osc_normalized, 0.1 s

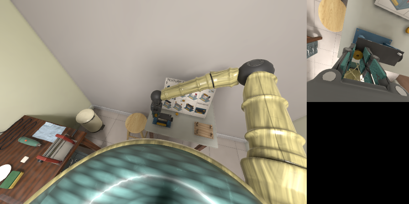R 569 103 121, 0 0 -100, 0 -100 0, 24. Camera 124 18 864, 60 15 -78, 24 -97 0

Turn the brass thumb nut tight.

[0.000, 0.000, 0.000, 0.000, 0.000, -0.307, 0.71]
